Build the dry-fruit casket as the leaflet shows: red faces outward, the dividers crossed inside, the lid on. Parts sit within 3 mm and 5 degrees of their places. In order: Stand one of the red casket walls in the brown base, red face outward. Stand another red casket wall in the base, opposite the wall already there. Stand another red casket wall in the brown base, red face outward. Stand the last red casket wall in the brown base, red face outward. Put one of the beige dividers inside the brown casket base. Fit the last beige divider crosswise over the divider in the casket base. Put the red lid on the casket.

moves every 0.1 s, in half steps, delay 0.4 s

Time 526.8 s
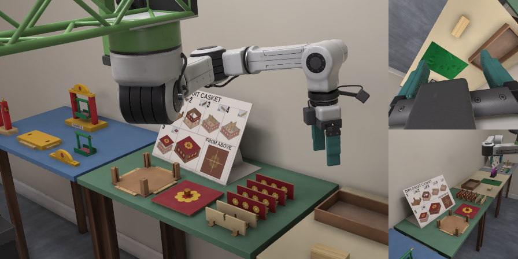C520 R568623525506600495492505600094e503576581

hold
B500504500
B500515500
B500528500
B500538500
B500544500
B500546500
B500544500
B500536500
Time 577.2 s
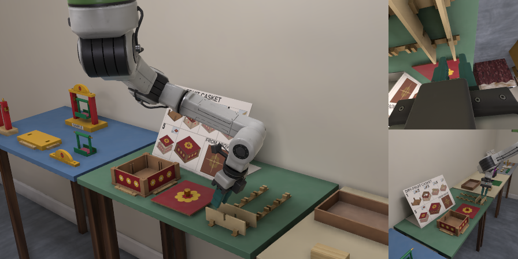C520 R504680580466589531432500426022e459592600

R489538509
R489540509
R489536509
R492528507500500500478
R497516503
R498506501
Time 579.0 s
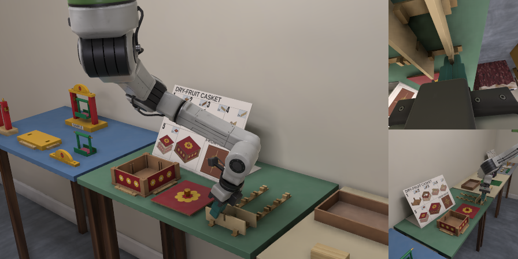C520 R501691583466589531432500426005e457597598

R438464578
R435484583
R433496587
R433498590
R431500589e436464500
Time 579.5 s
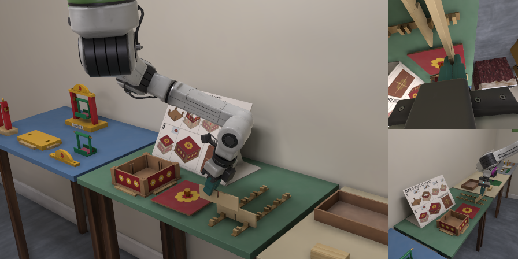C520 R496674590467589531432500426005e448584604

R433500587e442466497
R433498587e445468495
R433498587
R433500587
R433500587
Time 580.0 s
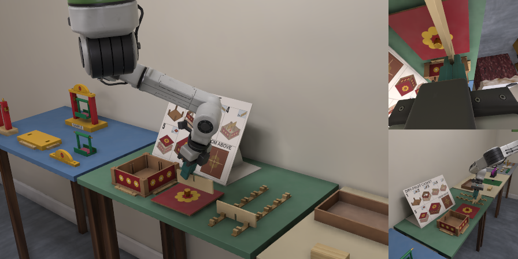C520 R478672613466589530433500426005e429574606

R433498587
R433498587
R434498589e482492494
R433500587
R434502586
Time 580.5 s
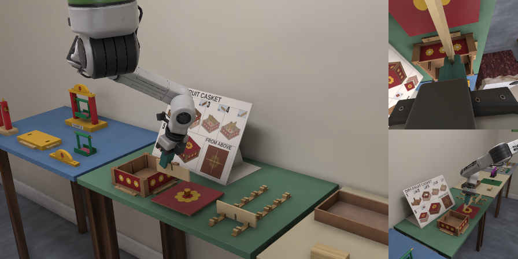C520 R460672636466589530433500426005e416568604

R439506579
R453512562
R470520539
R486514517
R497504505
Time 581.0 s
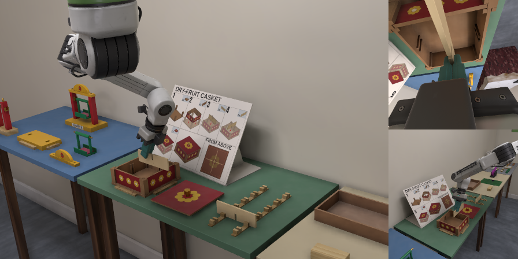C520 R442672660466589530433500426005e411568602

hold
hold
hold
R499502498
R497504500
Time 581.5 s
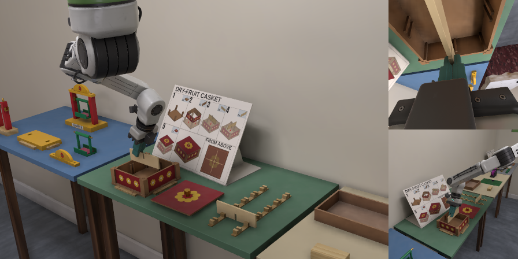C520 R434675669467589531432500426005e412572601

R498508501
R500510500
R502510499
R502510499
R500510500
R500510500
R500510500
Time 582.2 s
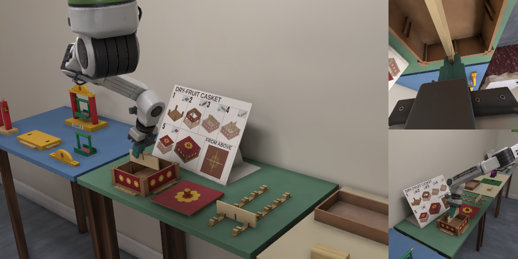C520 R434677670467589531433500426005e413573601

R502510499
R500510500
R500508500e507502502
R500506500e508498503
Re504498502
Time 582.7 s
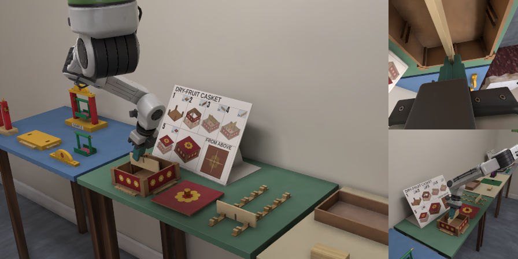C520 R434680669467589531433500426005e414576601

hold
hold
R500510500
R500524500
R502532499
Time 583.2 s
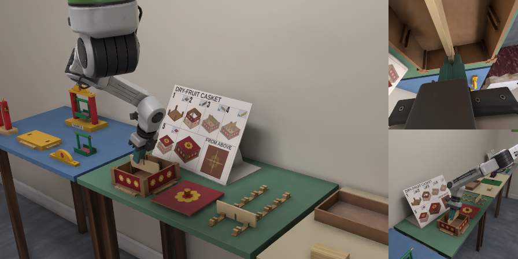C520 R434682670466589531432500426005e415576601

R502530499
R499526498
R499520498500500500517
R500512500
hold
hold
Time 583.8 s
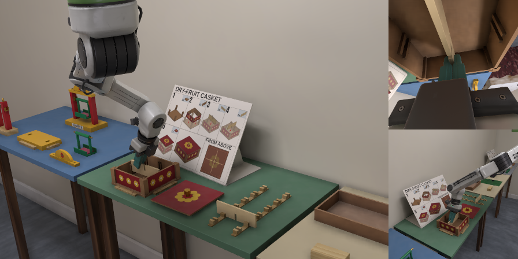C520 R434688669467589530432500426005e418581600

hold
hold
hold
hold
hold
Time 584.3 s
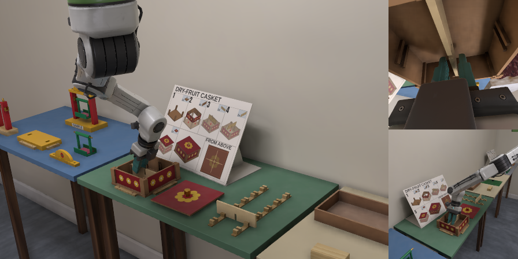C520 R434691669467589530433500426022e420583600

R503482497
R506462492
R514440485499500498500
R526430472496500495500e467440508
R549442452491500489500
R567466431485500486500
R578486419481500482500
R580496415479500479500e486504493
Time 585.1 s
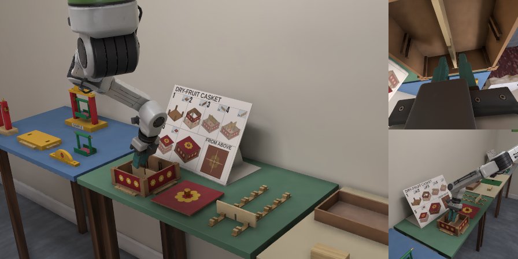C520 R436684668467589530432500426022e415578601

R582502415478500474500e492514494
R582504415476498476500e491520489
R581502413475498474500e491528487
R582500415474500473500e494532487
R582500415475500471500e495536485
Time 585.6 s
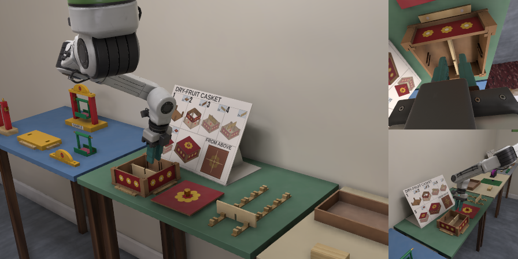C520 R453675651480596519432500427022e410571600

R582500415476500473500e497540484
R581498413476500473500e501542483
R582498415475500474500
R581498416476500476500
R581500416480500477500
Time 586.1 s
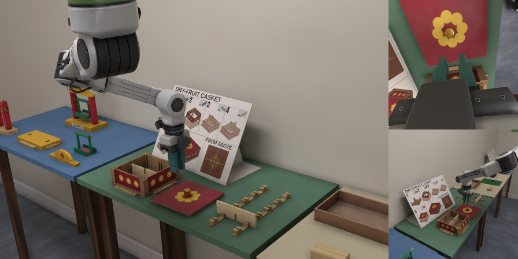C520 R475675628504600497433500426022e408578597

R578502419482500479500e518546484
R570510428484500482500e524542487
R548522448489500488500
R526528469495500494500
R511520488
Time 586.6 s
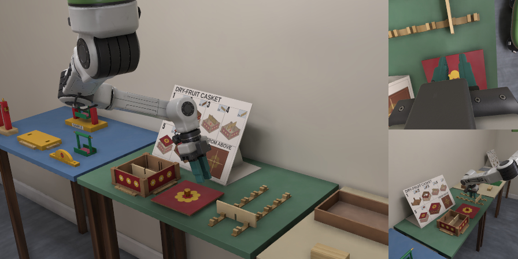C520 R497675606526594476433500426022e410590592

R503508497499500498500
hold
hold
hold
R503514497
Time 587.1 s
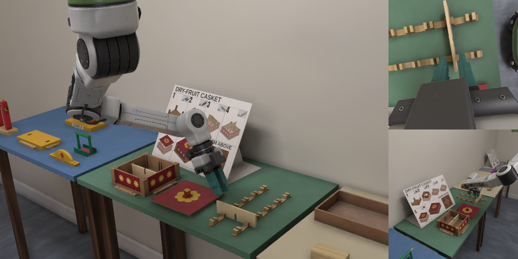C520 R508680594534589469433500426022e414599589

R508528493
R509538489
R509540489
R509536492
R508528493500500500478
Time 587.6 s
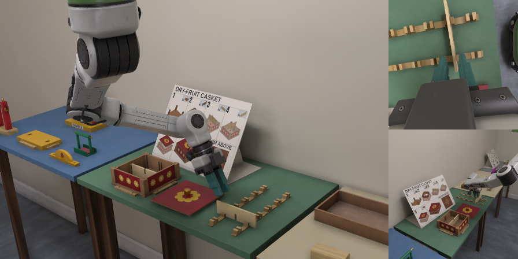C520 R508681594535588468433500426022e414600589

R505516496
R502508499
hold
hold
hold
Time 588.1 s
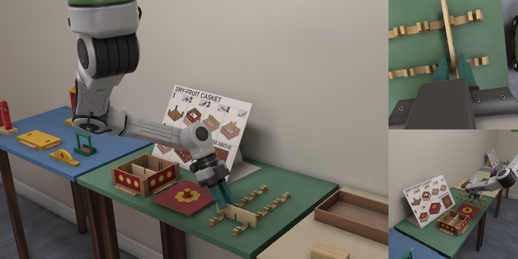C520 R511691592535588468432500426022e419605586

hold
hold
hold
R502480499
R500460500e489474515
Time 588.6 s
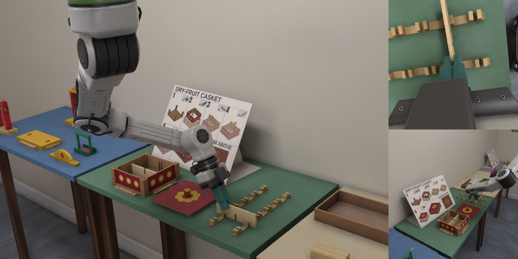C520 R511692591535588468433500426005e419606586

R494436505e479460521
R485422510500498500500
R464426532500486500500
R438442554500472500500
R423466570499460498500e423476472
R417486575499452498500
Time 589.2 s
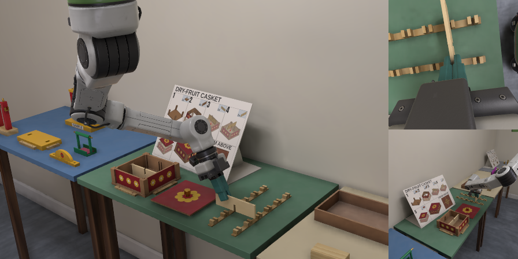C520 R510682592535588469433500426005e417601589

R417498575500446500500
R418500574500442500500
R421500574500442500500e452492460
R423500573500442500500
R423498570500442500500
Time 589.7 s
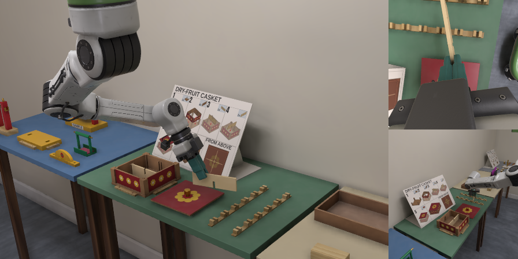C520 R492672608543588481460500408005e399594584

R423500570500442500500
R420500572501442502500e473490478
R419500571501442502500
R414498575500444500500
R412500576500444500500
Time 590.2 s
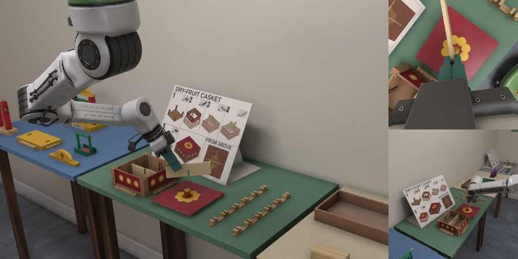C520 R471671627547588506513500401005e386593573

R411502575500450500500e494492500
R414506569500458500500
R434514555500472500500
R459520535501484502500
R480514517
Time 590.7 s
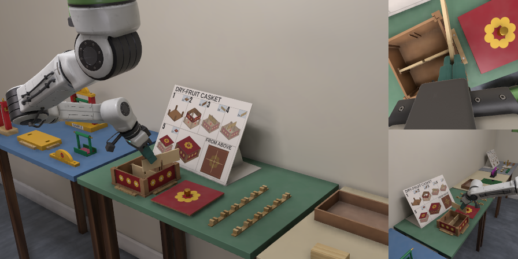C520 R449672647537588528560500420005e381592567

hold
R500500500500500500500
hold
hold
hold
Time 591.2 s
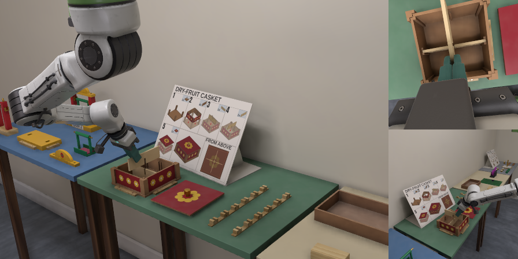C520 R436675657531588535574500433005e383593568

hold
R500500497
R500504497
R499508498
R500510500
R502510499
R502510499
R500510500
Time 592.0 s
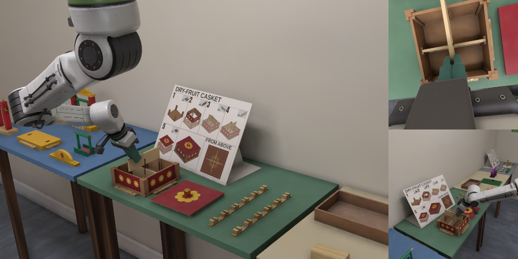C520 R436676657531588535574500433005e383593568

R498510501
R500508500
R500508500
R500510500
R500510500
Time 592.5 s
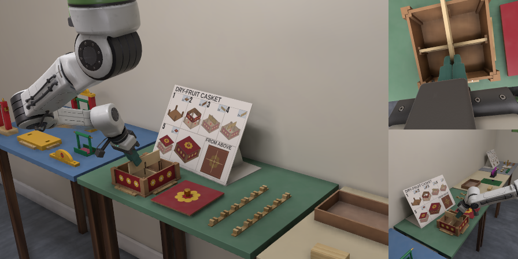C520 R436679657531588534574500433005e384595568

R500510500
R500510500
R500510500
R500510500
R500510500
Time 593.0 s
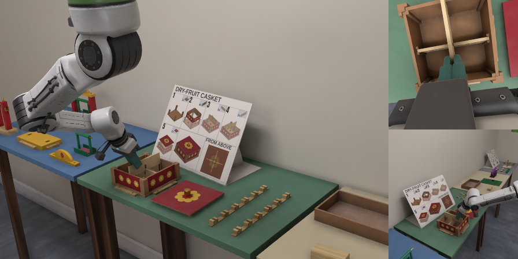C520 R436682657531588535574500433005e385597568

R499510498
R499508498
R500508500
R500510500e504500505
R500510500
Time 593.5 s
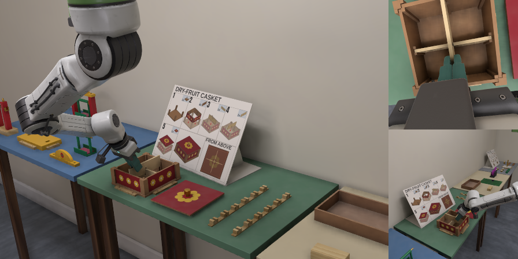C520 R436684657531588535574500433005e387599568

R500506500
R502502499
hold
hold
R500508500
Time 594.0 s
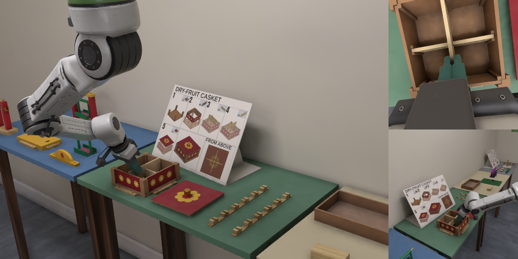C520 R436687657531588535574500433005e388599568

R500516500
R500516500
R500512500500500500517
R500508500
R500504500
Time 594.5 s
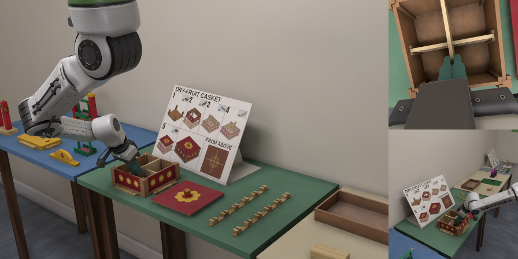C520 R436688657531588534574500433005e388600568

hold
hold
hold
hold
hold
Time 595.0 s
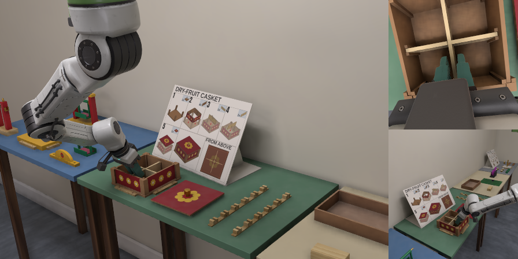C520 R436691657531588534574500433021e390602568

R497480497500500500518
R496458493
R500436482500502500500
R515426468500508500500e455454488
R546440452500520500500e467462492
R577466439500530500500e485480498
R594488431499538498500e501496504
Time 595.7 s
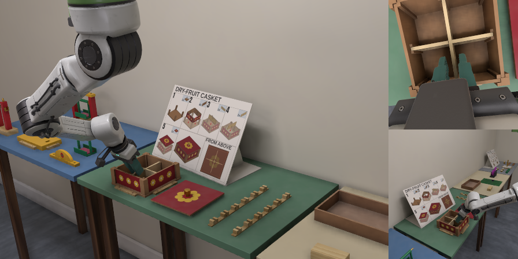C520 R436685656531588534574500433026e387600567

R596496430499540498500e509504508
R597500429499542498500e515508514
R596502430502542499500e520508520
R591512434502538499500
R581522440500532500500
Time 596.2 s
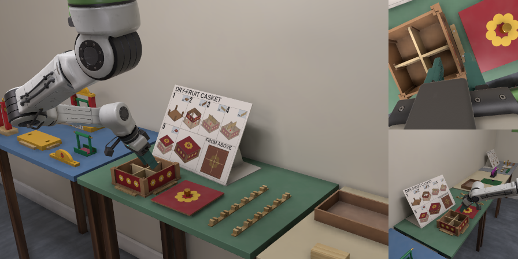C520 R450675643538588528559500419040e381592566

R551536461499522498500
R521542484499512498500
R503530497
R500510500500502500500
hold
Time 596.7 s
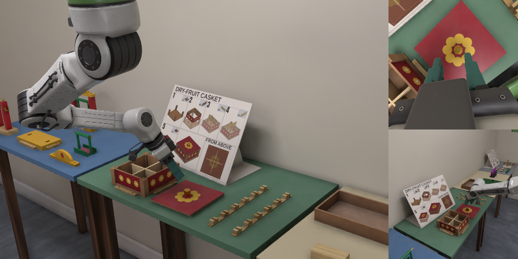C520 R475678625546588512526500403040e386596570

hold
R500500500
R503508500
R508520503
R514532504
R514538504
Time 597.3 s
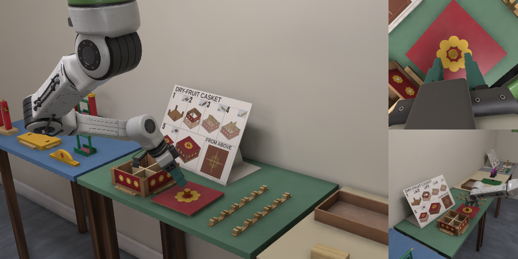C520 R476683624547588510522500402040e389599570

R513538502e524518506
R513534502
R508524503500500500460
R504512499
hold
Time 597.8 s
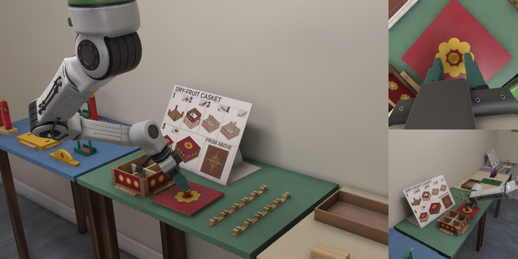C520 R479689625547588510522500402040e393603571

hold
hold
hold
hold
R500500500
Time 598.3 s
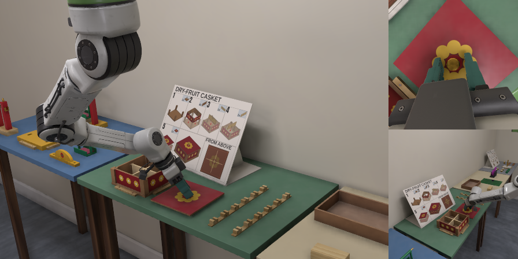C520 R480695625547588510522500402040e397606571

hold
hold
R500484500
R500466500
R500444503
R495430507
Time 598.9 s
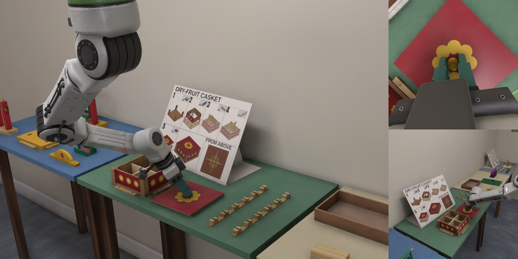C520 R480695625547588510522500402021e397606571

R479422521e471454512
R459426538e471454509
R444448557e480470504
R434472568500502500500e491488502
R430490572e501496504
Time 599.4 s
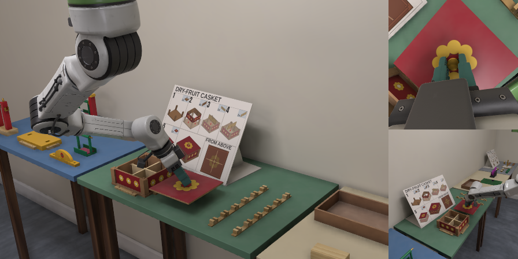C520 R480682626546588510522500402021e393601573

R428496573e507500508
R428498573e513500512
R428500573502500499500e519500518
R431502570e524500524
R436506564e529502528
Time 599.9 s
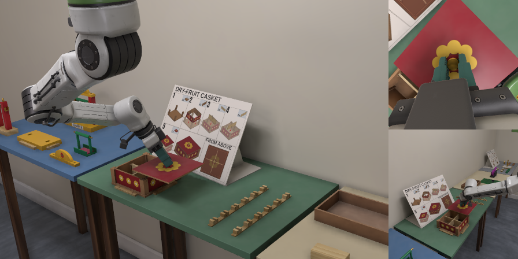C520 R463673642546588509521499402021e389594574

R451512548501502502500
R468518530
R486514515
R494504505
hold
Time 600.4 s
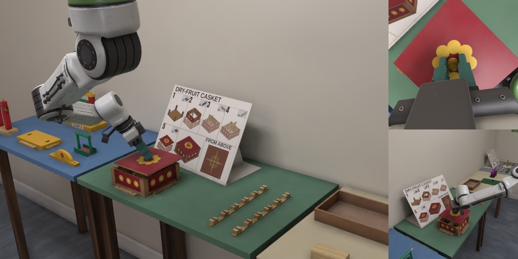C520 R445674660547588509520500402021e394594580

hold
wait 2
R500500500
R500504500
R500506500
R500506500
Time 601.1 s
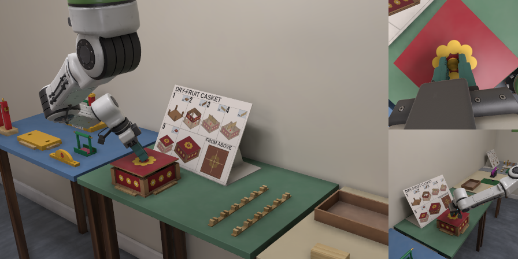C520 R442677663547588509520500402021e399595582

R500506500
R500508500
R500508500
R499504498
hold
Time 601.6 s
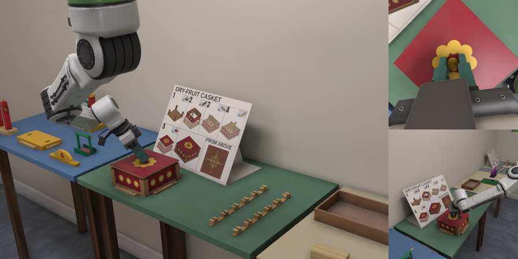C520 R442679663547588509520500402021e400596582

hold
R500500500
hold
R500502500500500500519
hold
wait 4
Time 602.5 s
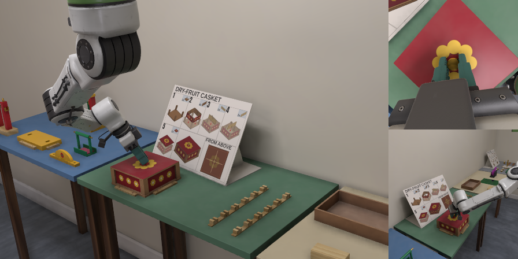C520 R442680663547588509520500402021e401597583

R500498500
hold
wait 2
R493478498500500500520
R486456493
R480434480e441464477
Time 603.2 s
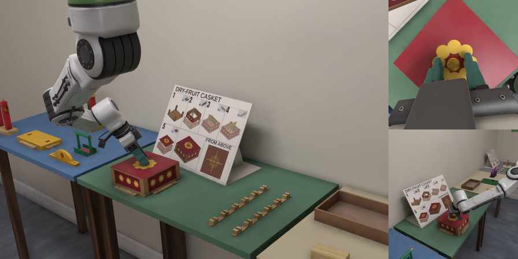C520 R442680663547588509520500402040e401597583

R485422465e429458467
R491426450e429462458
R498440440e439470455
R502458451
R502472466
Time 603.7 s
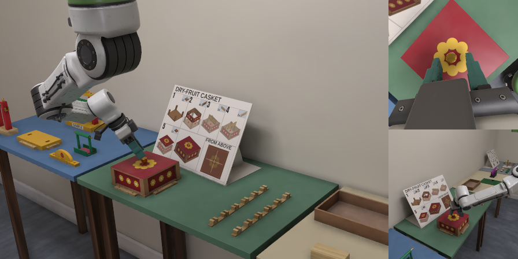C520 R440670660546588510520500402049e394593580

R504486483
hold
hold
R500500500
hold
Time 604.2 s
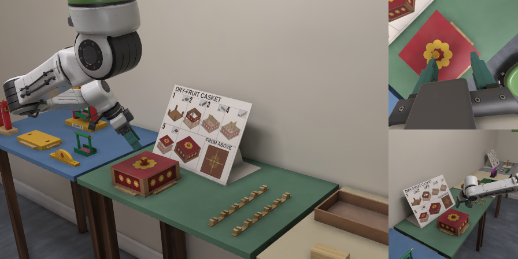C520 R439658649547588510520500402060e380586570

hold
hold
hold
hold
hold
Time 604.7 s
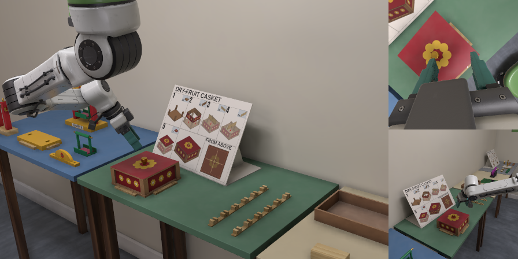C520 R439658649547588509520500402060e380586570

hold
hold
hold
hold
hold
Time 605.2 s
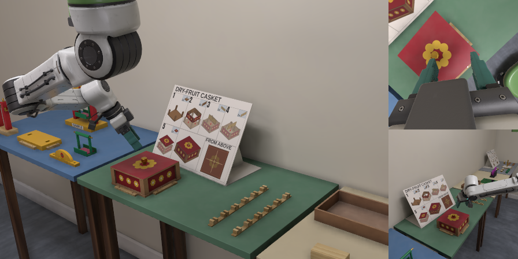C520 R439658649547588509520500402060e380586570

done
